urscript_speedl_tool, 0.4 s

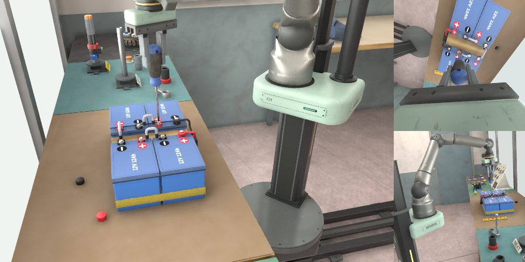R -105 264 799, 0 100 0, -78 0 -63, 32. Camera 1312, 0 50 87, 100 1 0

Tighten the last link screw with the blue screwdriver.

speedl(in_tool([-0.004, 0.000, 0.000, 0.00, 0.00, 2.19]), a=5)
rq_move(253)
